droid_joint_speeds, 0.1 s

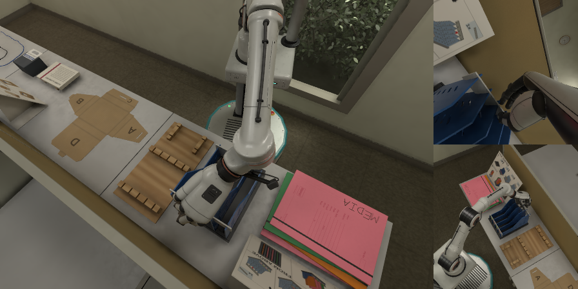R joints -8 41 80 -73 53 39, 795 -57 235, -11 -49 -87, 96 -28 3, 17, tips 22 48 176, 34 86 178, 9 86 178, -14 57 94, -30 56 84. Torso joints 564. Base. Camera 929 84 874, -47 -17 -86, -25 97 -5

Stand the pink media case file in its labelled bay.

[-0.06, -0.26, 0.06, 0.10, 0.19, -0.25, 0.88, 0.000, 0.000, 0.000, 0.000, 0.000, 0.000, 0.000, 0.000, 0.000, 0.000, 0.000, 0.000, 0.000, 0.000, 0.000, 0.000, 0.000, 0.000, 0.00]
